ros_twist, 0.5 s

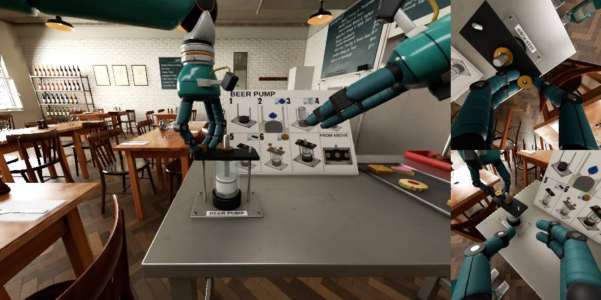R 461 -152 1058, 59 54 -60, 68 -73 0, 33, tips 0 -26 145, 12 24 146, -12 25 147. L 533 47 995, -1 0 -100, -75 66 0, 21, tips 0 20 145, 12 -18 146, -12 -19 146. Base. Head 0 17. Camera 202 0 1084, 96 0 -30, 0 -100 0

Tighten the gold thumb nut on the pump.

right_twist: {linear: {x: 0.000, y: 0.000, z: 0.000}, angular: {x: 0.00, y: 0.00, z: 0.00}}
right_gripper: {position: 0.033}
right_thumb: {thumb_x: 0.000, thumb_y: 0.000, thumb_z: 0.000}
right_index: {index_x: 0.000, index_y: 0.000, index_z: 0.000}
right_middle: {middle_x: 0.000, middle_y: 0.000, middle_z: 0.000}
left_twist: {linear: {x: 0.000, y: -0.003, z: 0.012}, angular: {x: 0.02, y: 0.00, z: 2.17}}
left_gripper: {position: 0.026}
left_thumb: {thumb_x: 0.000, thumb_y: 0.002, thumb_z: 0.000}
left_index: {index_x: 0.000, index_y: -0.002, index_z: 0.000}
left_middle: {middle_x: 0.000, middle_y: 0.000, middle_z: 0.000}
cmd_vel: {linear: {x: 0.000, y: 0.000}, angular: {z: 0.000}}
head: {pan: 0.00, tilt: 0.00}
